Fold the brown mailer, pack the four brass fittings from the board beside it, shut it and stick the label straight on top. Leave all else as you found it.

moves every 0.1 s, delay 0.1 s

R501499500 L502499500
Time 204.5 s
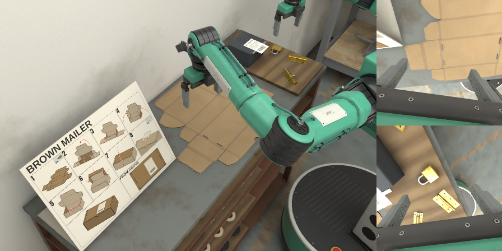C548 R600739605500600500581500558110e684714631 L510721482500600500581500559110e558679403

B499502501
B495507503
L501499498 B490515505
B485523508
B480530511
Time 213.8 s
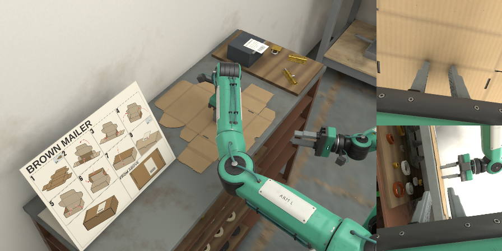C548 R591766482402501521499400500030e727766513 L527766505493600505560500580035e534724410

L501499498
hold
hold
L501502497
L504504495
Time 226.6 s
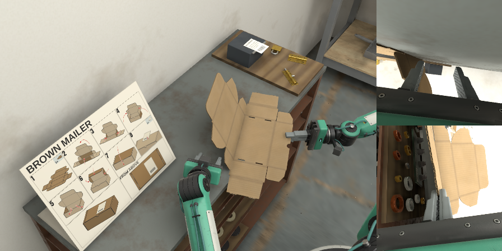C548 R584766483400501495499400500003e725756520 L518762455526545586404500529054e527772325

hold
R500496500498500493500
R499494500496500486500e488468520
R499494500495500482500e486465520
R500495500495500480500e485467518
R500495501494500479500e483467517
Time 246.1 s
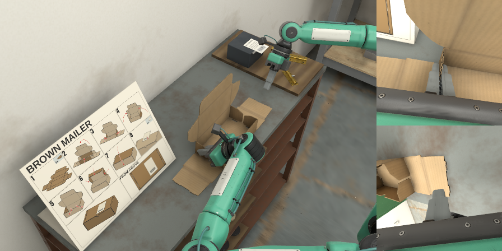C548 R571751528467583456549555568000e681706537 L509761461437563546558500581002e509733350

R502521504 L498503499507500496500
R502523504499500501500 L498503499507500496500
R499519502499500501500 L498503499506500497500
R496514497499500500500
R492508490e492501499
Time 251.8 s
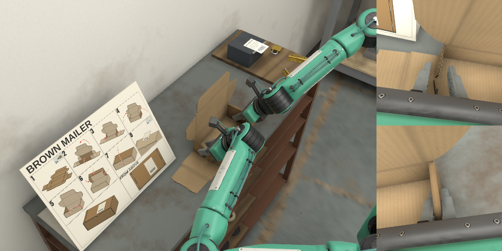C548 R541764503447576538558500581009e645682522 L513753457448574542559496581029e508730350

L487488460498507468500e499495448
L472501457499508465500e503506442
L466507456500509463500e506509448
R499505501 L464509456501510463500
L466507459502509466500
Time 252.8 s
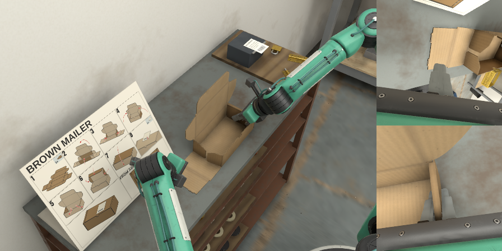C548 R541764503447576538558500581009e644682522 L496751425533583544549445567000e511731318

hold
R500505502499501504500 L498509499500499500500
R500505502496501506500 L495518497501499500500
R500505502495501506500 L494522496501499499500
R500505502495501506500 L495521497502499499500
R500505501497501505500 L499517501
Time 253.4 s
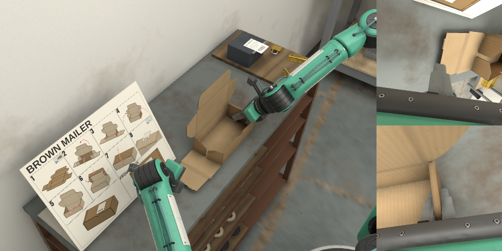C548 R541764503443576533558508581009e648685525 L493759424533583546548444567000e512735316

L503512506
L508507512500500500500
L511502515
L512492516
L512482515500500500520
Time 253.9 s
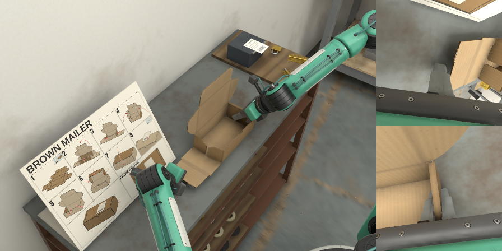C548 R541764503442575532558511581009e649685525 L496764429533582547547443567000e512737320

L512475515e495490514
L516474519501500499540
R499505500501501501500 L515474519505500497540
R499505500503500500500 L517478521508500494540
R499505499504500500500 L518487524508500493530
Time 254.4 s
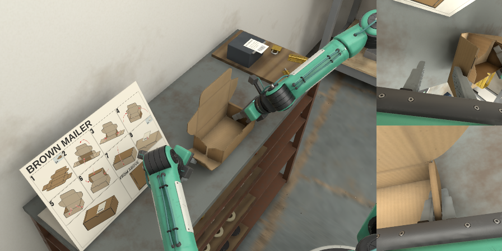C548 R541764504443575533558508581009e648684524 L502751438536579550546438564070e510734326

R499505500504500499500 L519494525507500494516
R499505500505501499500 L518500524506500496500
R499505500505501499500 L516503521504500498485
R499505500504501500500 L515504519502500499500
R500505500502501501500 L515503519501500499479
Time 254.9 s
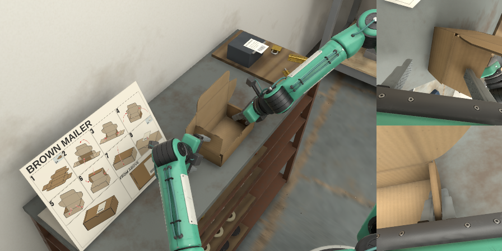C548 R541764503447576538558501581009e645683523 L510749449541570558541429557083e510738332

R500505501e496502499 L515503519498500501500
L514504518495499505492
L512503515491499510500
L509505510488498513500
L504505505487497516500e496476520
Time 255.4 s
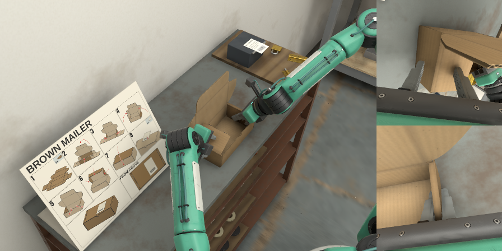C548 R541764503447576538559500581009e644682522 L517751459534579552546438564053e509735344

L501506502487496518493e497476520
L500505502487496520500
L498507503488497520488
L497508503490497520500
L497508504492498520500
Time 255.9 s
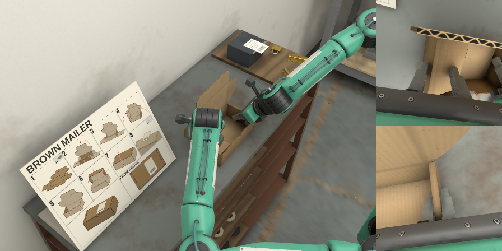C548 R541764504447576539559500580009e644682522 L517754460501595532556473578035e508723354

L495510504495498521500
L492512503499498522490
L489511501504499521487
L489511502508499520492
L486511500511499519500
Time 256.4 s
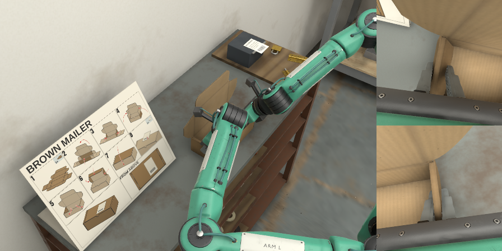C548 R541764504448575540560500580009e644682522 L513758461466590526558498582023e508721358

L484512498512500517490e498510482
L486512496508499511490
L487513495501498505491
L488513495
L488514494
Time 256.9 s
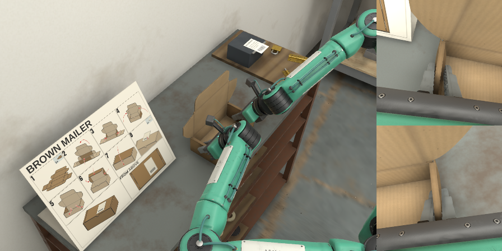C548 R541764504448575540561500580009e643682522 L510758462447574542560498580015e508723352

L488517493
L488522492
L488526492
L487530491
hold
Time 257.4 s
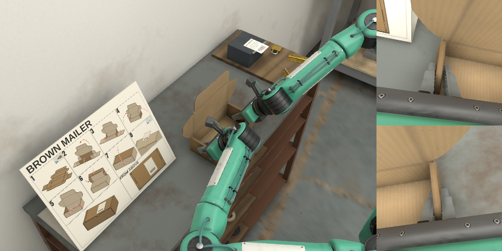C548 R541764504447575540561500580009e643683521 L510759462446572544560496580015e508725351

L487526490494497499500
hold
L490517493495497500497
hold
L493510494497497500497
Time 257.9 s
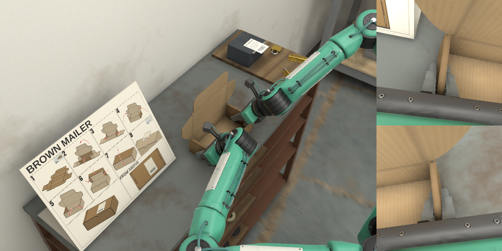C548 R540764502447575540560500580009e642682521 L509763460447573542560498580010e508726350

L493510494497497500500
L493510495
hold
R500500500500500500500 L500500500500500500500
hold
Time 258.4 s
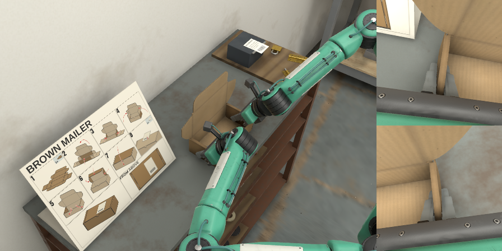C548 R540764502447575540560500580009e642682521 L509763460446574541560499580009e508725351

hold
hold
hold
L499503500
L497506500500500500500
L495510500
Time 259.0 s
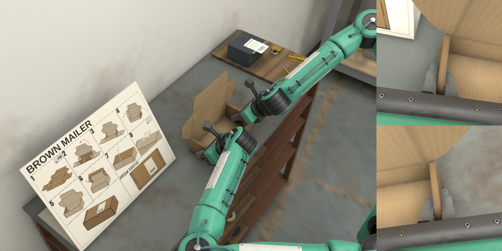C548 R540764503447575540560500580009e643682521 L508763460446574541560499580009e508725351

L493513500499500500500
hold
L493513500
hold
hold
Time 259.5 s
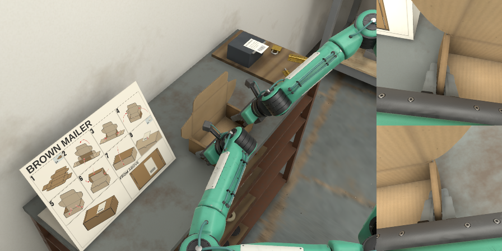C548 R540764502448575540561500579009e642683521 L508763461447574541561500579009e508726350

hold
L495504500500499500505
L496496500
L493494503
L493496505
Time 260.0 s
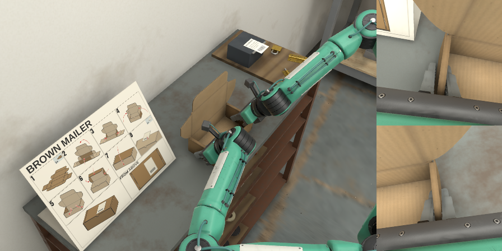C548 R540764503448575540561500579009e642682521 L507763461447575541560500580014e508725351

L494502503
L497507501e500501500
L498510499
L498513499
hold
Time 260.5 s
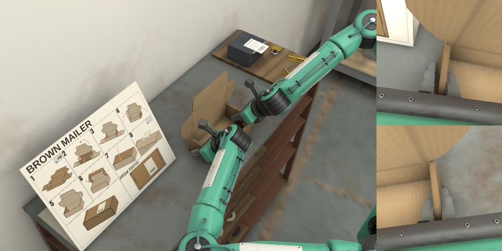C548 R540764503448575540561500579009e642683521 L505763462447574541561499580014e508725351

L497512498
hold
L497511499
hold
hold
R501499500501499500500 L499503500501500502500
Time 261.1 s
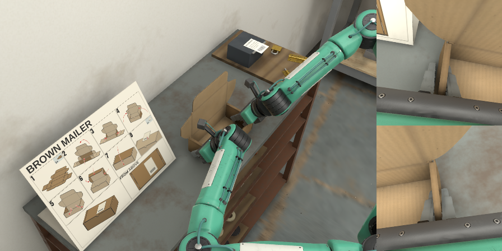C548 R540764503448575540561500579009e642683521 L505764462448576540561499580014e508725351

R501498502501500501500 L502497503501501502500
R503498513 L505496514
R505498526 L507497525
R507499532e515502508 L508498531501499502500
R508499533500500500500e515501507 L508499531
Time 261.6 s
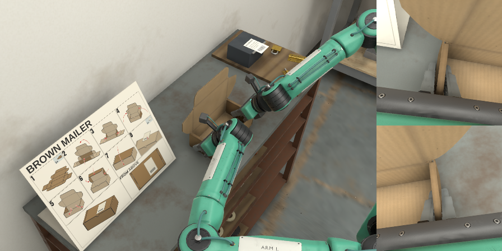C548 R541763510447575540561500579009e646683523 L507763470448575541561499579014e508725357

R507499532e515503507 L508499530
R506499529501499500515e512504506 L507499528500499500510
R504499518 L504499517
R502500506 L502499505501500501500
hold
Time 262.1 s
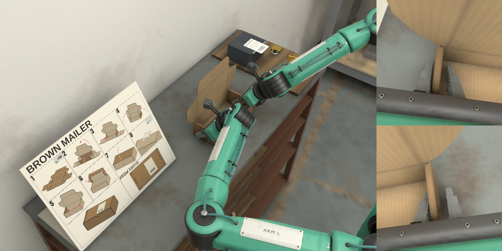C548 R543763524447575540560500580024e654684527 L509763483447574540560500580024e512725372

R501498498500501500500 L502497498500501500500
R505485496498500498500 L508483494498500498500e499488501
R509470493497500496500 L515468488497500495500
R511462491497500496500 L519460484496500495500
R512463491496500495526e510480495 L517461483496503495511
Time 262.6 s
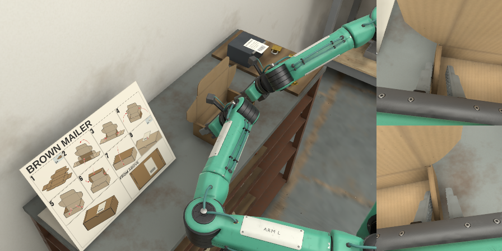C548 R546755522450578538560500580024e656680526 L514754480450578538560500580024e511721372

R518467497494501492500e513482496 L506465478498514496500
R526471503491502489500e518487499 L495470471500526498500
R535475509488502486500e522494502 L486474464501536499500
R543478513486502483500e524498504 L482476461502543499500
R547481515485503482500e521502505 L480477461504545500500
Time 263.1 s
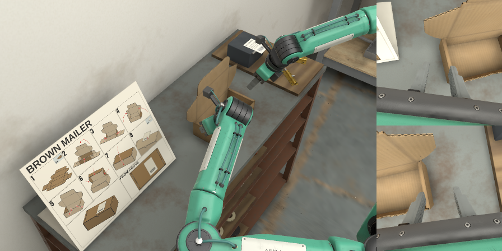C548 R562738524470592524562500578050e669671526 L513736463478581555592498540035e507715345

R544483515486503483500e516502504 L480477462504544500500
R529489510490501489500e508501502 L480478463504543500500
R512496504e500501500 L480478463504543500500
Re496502500 L480478462504544500500
L481478462503544500500
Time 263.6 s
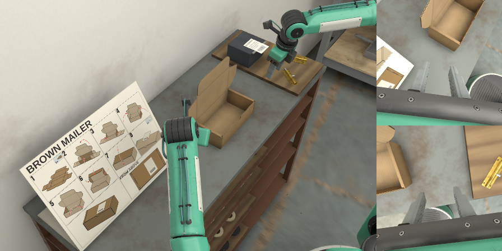C548 R574733529486598510564501577050e675671527 L503724442527577559591499460035e508718327

L488484474502531500500
L496493489501513499500
hold
hold
hold
hold
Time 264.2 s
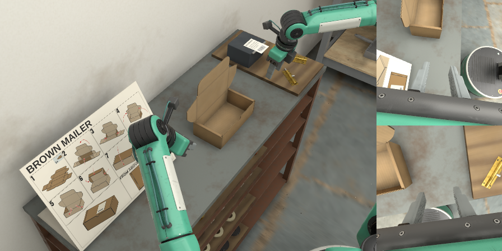C548 R574733529486598511564501577050e675671527 L499720435543575550577499436035e508717329

B502498501
B508492502
B518481504
B528471507
B536464509
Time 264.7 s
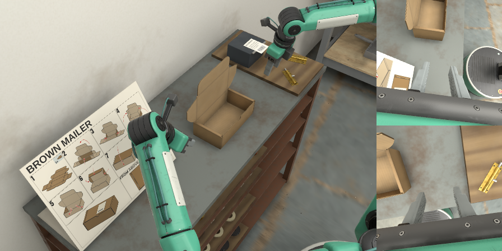C548 R572733537486598511563500578050e672671537 L498720443542575551578499437035e507717338

B540460509
B540459510
B536462509
B530469507
B521478505
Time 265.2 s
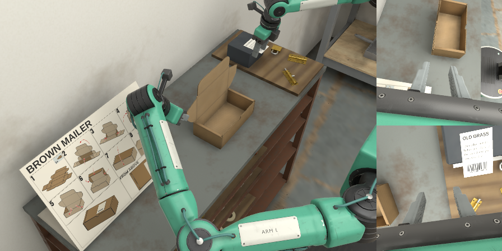C548 R564734564486599510560501580050e665671566 L494720467540575552580499439035e507717360

B511489503
hold
hold
hold
hold
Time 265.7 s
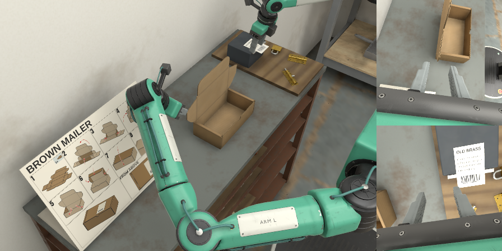C548 R563733566486598510560500580050e663671570 L493720468540575553580500440035e506717363

R500501502
hold
hold
hold
hold
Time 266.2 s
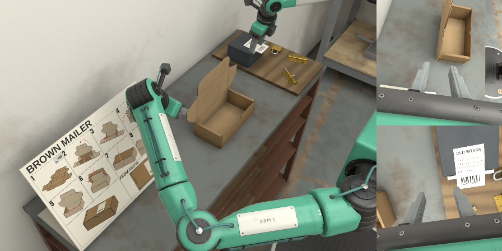C548 R563733567486599510560500580050e663671570 L493720469540575552580499440035e506717364

R525506509499496498524
R549513518498492496500
R560516523497491496500e548518511
R559516523497490495500e546519508
R557516522497490495500e544520505
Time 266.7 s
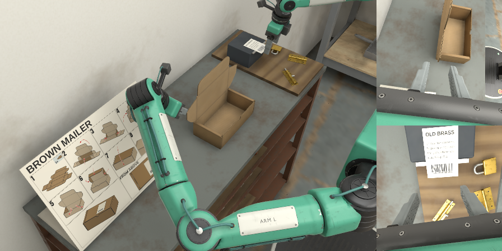C548 R585740576491599505549500587074e683679575 L493720469540575552580499440035e506717363

R556517521497491495500e543519502
R554517520497491495500e540522501
R550519519498491495500e535531502
R534528512499494497500e523528502
R517534506499498498500e509518502
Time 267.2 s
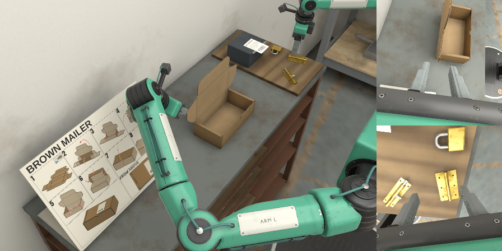C548 R610750587498600501535500594074e702689576 L493720469540575552580499440035e506717363

R506522501e499508502
R501507499e498501501
hold
hold
R501499500500500500485
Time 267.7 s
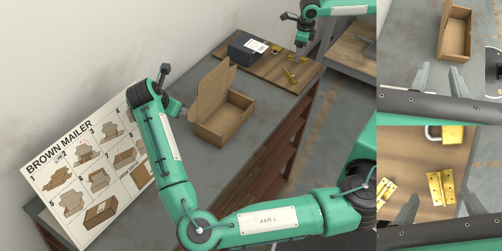C548 R612758588499600500535500594074e705694576 L493720469540575552580499440035e506717364

R501501500
R502503500
R503504500
R503504500
R501505500
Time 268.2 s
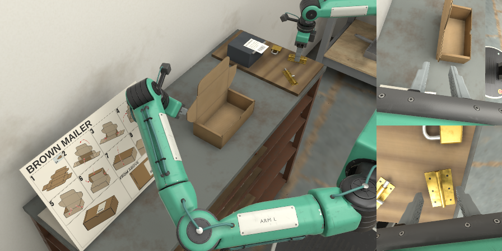C548 R613760588499600500535500594059e705695576 L493720469540575552580499440035e506717364

R500505500
R500505499
R501504499
R501504499
R501505499
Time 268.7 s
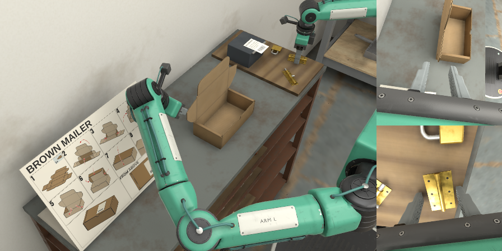C548 R613763588499600500535500594059e705696576 L493720469540575552580499440035e506717364

R501505499
R501505499
R501499499
hold
R500499500
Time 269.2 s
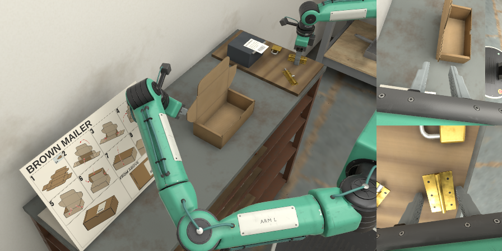C548 R613764588499600500535500594059e705696576 L493720469540575552580499440035e506717364

hold
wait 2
R501500499500500500460
R501501499500500500460
R501501499500499500460
R500501499500499500490
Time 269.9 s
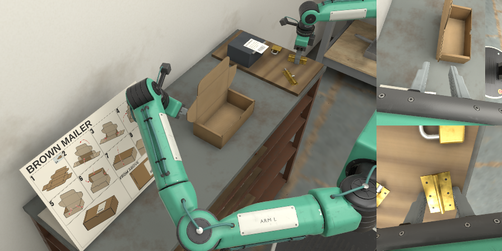C548 R613764588499600500534500594047e705697577 L493720469540575552580499440035e506717364

R500501499500500500490
R500501499500500500490
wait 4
R500491499
R500479499
R499464497500501501500
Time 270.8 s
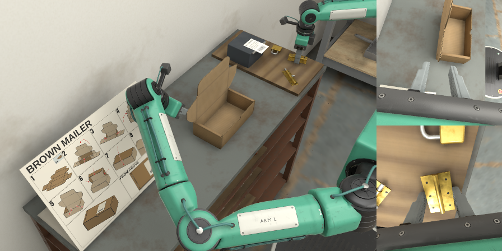C548 R613760588499600500534500594047e705696576 L493720469540575552580499440035e506717364

R495457493501502501500e495485498
R483465481501503501500
R469478468501505501500
R462487461501507501500
R460490459501508502500e460479501
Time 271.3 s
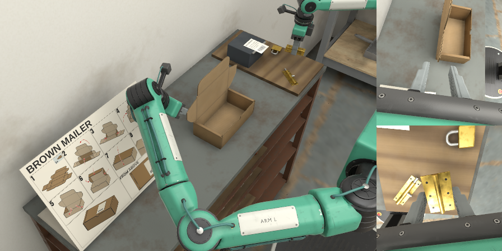C548 R603746578498600502540500592047e700689576 L493720469540575552580499440035e506717364

R460490457501508502500e457478499
R460490457501507502500e455480497
R459491457501507503500e454482495
R459491457501507503500e453484493
R460492457501507502500e451484490
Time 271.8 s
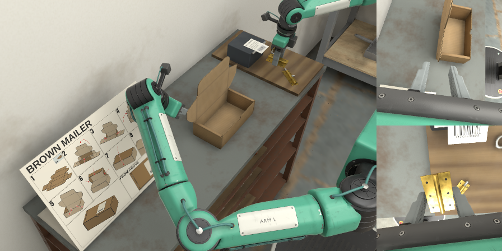C548 R582741555495600504553499585047e677678575 L493720469540575552580499440035e506717364

R460494457501506502500e450485487
R460496457e449488484
R461498457500502501500e449491482
R461500457e449494480
R461501456e449496477
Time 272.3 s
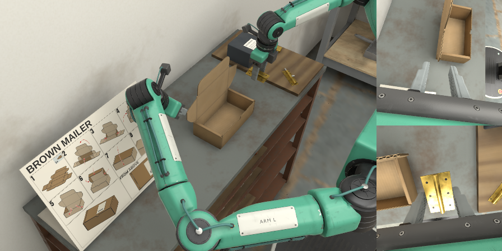C548 R558739528493600506560500580047e645670564 L493720469540575552580499440035e506717363

R461502456e450499474
R461501457e452500472
R462501457e454502470
R463502457e455505468
R466506462e460509470
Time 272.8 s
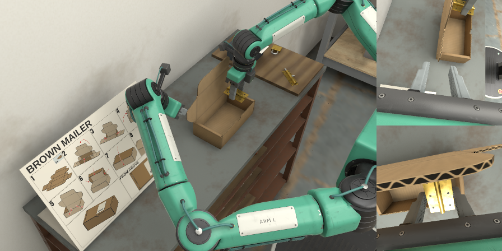C548 R537741504494600505560500580047e620670547 L493720469540575552580499440035e506717363

R472512470e467511474
R484525484
R495536496
R500539502
R501536503e492518502
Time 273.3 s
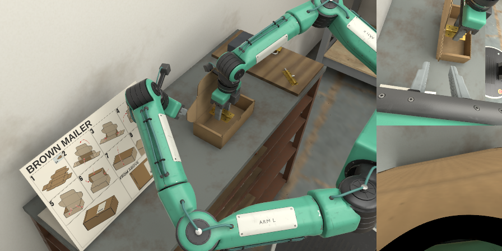C548 R528754495493600505559500580047e610676540 L493720469540575552580499440035e506717364

R501529501
R502522500500500501510
R502511500500500501509
R502503501
hold
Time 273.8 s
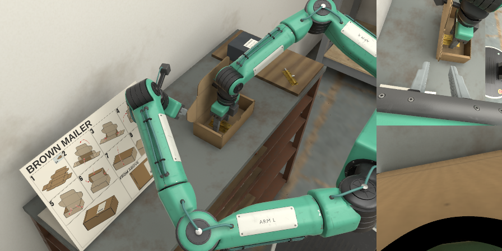C548 R528766495492600505559500580056e607682541 L493720469540575553580499440035e506717363

R501496500
R502477500
R503458500e506481497
R503449500e509476496
R506452502e511479499
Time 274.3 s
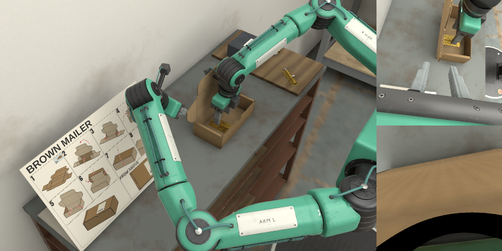C548 R529754495492600505559500580056e609678541 L493720469540575552580499440035e506717363

R518466516e520486512
R531481532e531491525
R539490542e539495532
R542494545e544498533
R543496545500500499500e546501531
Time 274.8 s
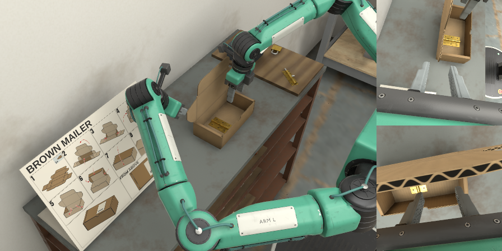C548 R544741512492600505559501580056e629669554 L493720469540575552580499440035e506717364

R543495545e548503529
R543495546e549505526
R542496547500500499491e549507523
R536497549500498499500e544509519
R527497551500497499500e537511516
